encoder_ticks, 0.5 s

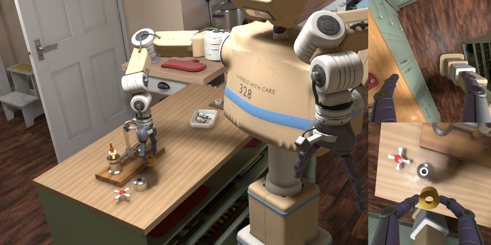R joints 92 68 -117 116 -66 -11 -77, 286 -410 134, 1 0 -100, -84 -54 -1, 35, tips 0 -27 145, 0 25 146. L joints -23 146 24 81 -85 50 -162, 366 456 483, 2 0 -100, 0 -100 0, 126, tips 0 75 146, 0 -74 147. Torso joints 668. Base. Camera 968 905 1015, -49 -75 -45, -81 58 -10
3093,2819,717,3369,1295,1928,1171,35,0,-27,145,0,25,146,1788,3706,2316,2974,1086,2620,207,126,0,75,146,0,-74,147,668,0,0,2048

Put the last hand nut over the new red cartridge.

3182,2859,732,3100,1216,2074,650,20,0,0,135,0,-14,127,1788,3706,2316,2974,1086,2620,207,126,0,75,146,0,-74,147,668,0,0,2048
